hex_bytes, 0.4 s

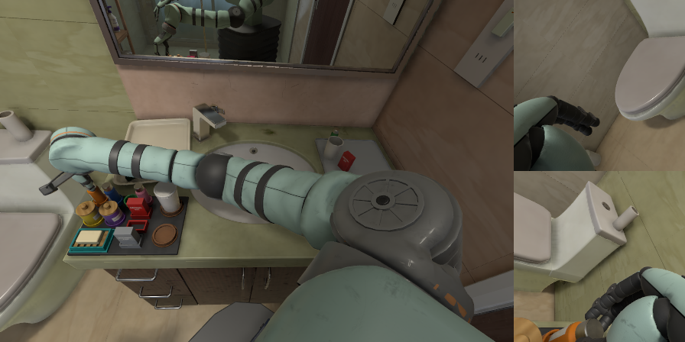R -417 505 369, 0 100 -2, -78 2 62, 16, tips 13 24 104, 18 53 105, 3 53 104. L -485 462 -69, 0 100 0, 97 0 -24, 81, tips 13 10 103, 18 -89 104, 3 -90 105. Base. Head -46 45. Camera 600, 5 75 66, 100 -7 0

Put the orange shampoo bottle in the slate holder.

7FC7FB828800800800DC07F778E81D8078528157FB827808800800800800800800000800800800800800800800800800800800800800800
